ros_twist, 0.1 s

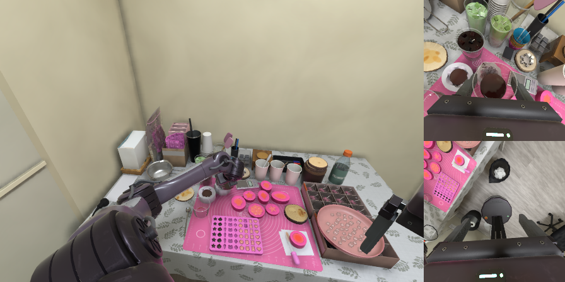R 376 8 462, 0 0 -100, 0 -100 0, 110. L 553 574 96, 29 52 -80, 95 -28 16, 76. Camera 108 76 728, 50 68 -53, 81 -59 0

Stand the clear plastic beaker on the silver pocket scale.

right_twist: {linear: {x: 0.000, y: 0.000, z: 0.000}, angular: {x: 0.00, y: 0.00, z: 0.00}}
right_gripper: {position: 0.110}
left_twist: {linear: {x: 0.106, y: 0.001, z: -0.007}, angular: {x: 0.24, y: 0.03, z: -0.60}}
left_gripper: {position: 0.072}
